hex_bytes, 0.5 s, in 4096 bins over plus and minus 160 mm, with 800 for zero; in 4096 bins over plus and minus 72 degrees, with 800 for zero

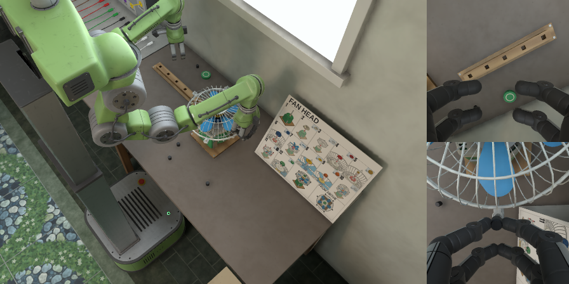R 120 1153 770, 1 100 -3, 76 1 65, 9, tips 19 -14 146, 18 11 146, -18 5 144, -18 -6 144. L -153 1129 1164, 0 100 0, -20 0 98, 36, tips 19 26 130, 18 -26 131, -18 -26 131, -18 26 131. Base. Camera 1350, 0 84 54, 100 0 0

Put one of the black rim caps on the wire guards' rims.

8007FF88D800800800FFF8008008008008008008008008008008008008067FF7FE800800800B79800800800800800800800800800800800800800800800
